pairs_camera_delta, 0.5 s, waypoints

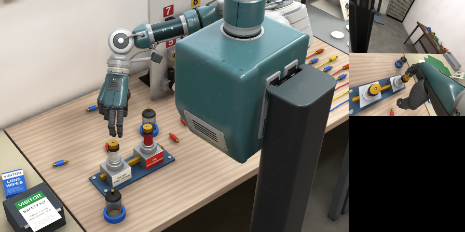R -147 18 1503, -1 78 63, -17 62 -77, 71, tips 14 4 124, 23 90 125, 6 90 125, -10 40 65, -21 39 58. Base. Camera 1136, 1 -78 -63

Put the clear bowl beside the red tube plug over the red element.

position x=+48 y=-64 z=+96 rotation rx=-0.2 ry=-35.9 rz=-29.7 grip=+2 thumb thumb_x=+0 thumb_y=-1 thumb_z=+0 index index_x=+0 index_y=+1 index_z=+0 middle middle_x=+0 middle_y=+1 middle_z=+0 ring ring_x=+0 ring_y=+0 ring_z=+1 little little_x=+0 little_y=+0 little_z=+2 | base forward=+0 left=+0 turn_left=+0.0
